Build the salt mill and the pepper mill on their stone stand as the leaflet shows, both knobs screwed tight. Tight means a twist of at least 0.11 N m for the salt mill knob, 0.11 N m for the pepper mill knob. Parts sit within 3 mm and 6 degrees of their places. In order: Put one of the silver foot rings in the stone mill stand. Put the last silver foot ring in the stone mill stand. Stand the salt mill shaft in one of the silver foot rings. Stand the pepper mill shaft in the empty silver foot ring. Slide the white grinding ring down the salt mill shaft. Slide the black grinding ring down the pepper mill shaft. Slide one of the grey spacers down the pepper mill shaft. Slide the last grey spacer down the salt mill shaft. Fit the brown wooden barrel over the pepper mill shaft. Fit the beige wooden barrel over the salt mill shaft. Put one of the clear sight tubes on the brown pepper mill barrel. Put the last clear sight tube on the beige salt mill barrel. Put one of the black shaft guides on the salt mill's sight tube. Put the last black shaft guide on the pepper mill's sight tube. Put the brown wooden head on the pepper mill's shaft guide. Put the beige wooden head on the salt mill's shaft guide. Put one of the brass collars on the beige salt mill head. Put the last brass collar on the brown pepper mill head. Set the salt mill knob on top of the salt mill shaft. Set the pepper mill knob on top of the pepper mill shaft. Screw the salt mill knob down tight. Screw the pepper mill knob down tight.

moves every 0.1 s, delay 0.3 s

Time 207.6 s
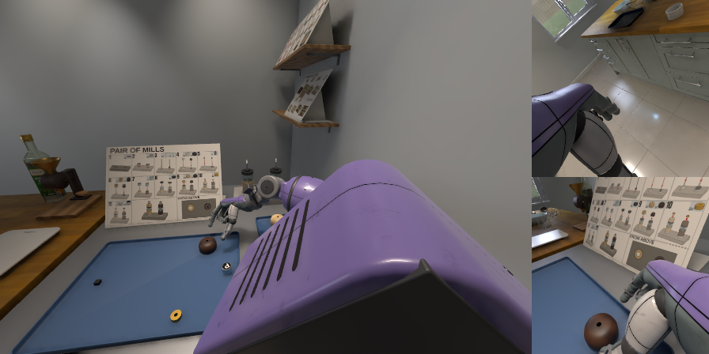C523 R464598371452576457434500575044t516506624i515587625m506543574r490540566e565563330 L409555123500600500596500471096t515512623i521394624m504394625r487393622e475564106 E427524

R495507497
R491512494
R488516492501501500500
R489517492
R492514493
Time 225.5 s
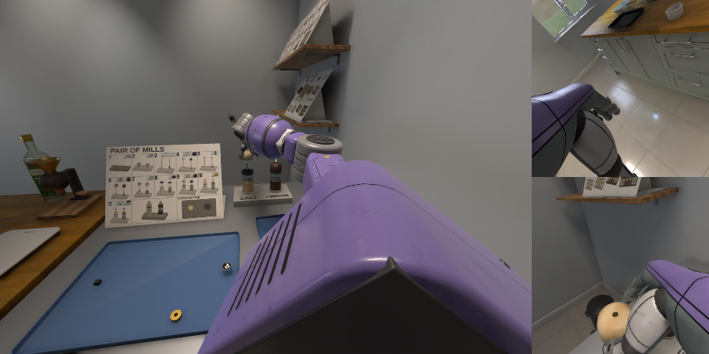C523 R483561448456576547575502566032t513514624i515576625m506546563r490543556e529533348 L409555123500600500596500471096t515512623i521394624m504394625r487393622e475564106 E427524

Ri502487498
Rt501512498i501488498
hold
Rt502512498
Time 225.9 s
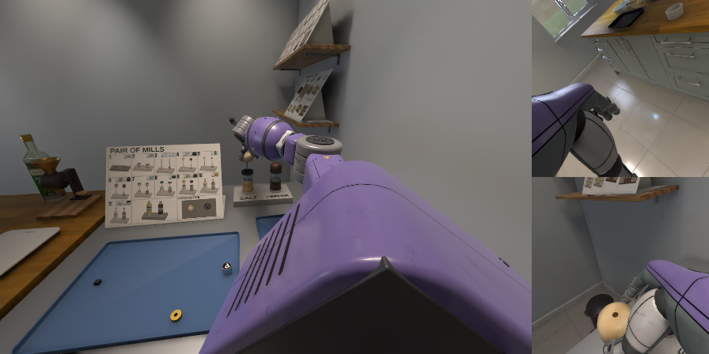C523 R483563448456576547575502566032t513514625i515576625m506546563r490543556e529533348 L409555123500600500596500471096t515512623i521394624m504394625r487393622e475564106 E427524

Rt502515498i501487498
R500500500t502516498i501485497
R500504500
R500508500
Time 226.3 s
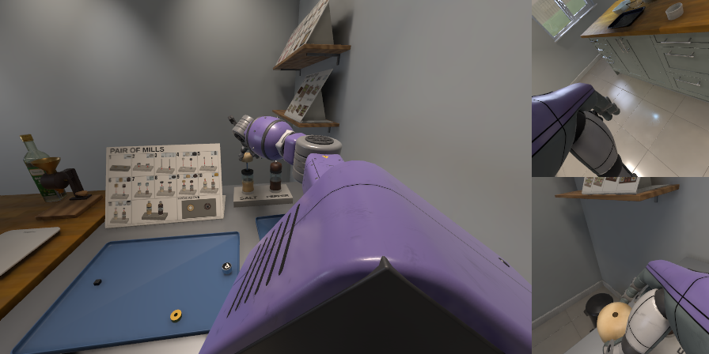C523 R482563448456577547575503566032t514514624i515576625m506546563r490543556e529533348 L409555123500600500596500471096t515512623i521394624m504394625r487393622e475564106 E427524

R500515499500500501500t501515498i502486498
R500521499
R501521500
R500517500
